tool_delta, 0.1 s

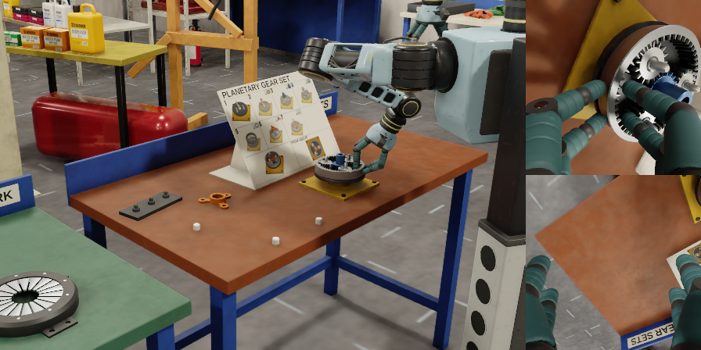R 498 359 1947, 0 100 0, -96 0 -27, 112, tips 19 -66 131, 19 66 131, -19 66 131, -19 -66 131. L 293 653 1736, -45 88 13, -85 -47 24, 14, tips 18 16 132, 19 -15 130, -19 -14 130, -19 16 132. Base. Camera 723, 0 37 93, 100 -1 0

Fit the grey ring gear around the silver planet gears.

R500500500500500500500 L500508484499500500505t500502500i500498500m500498500r500503500 B500500500
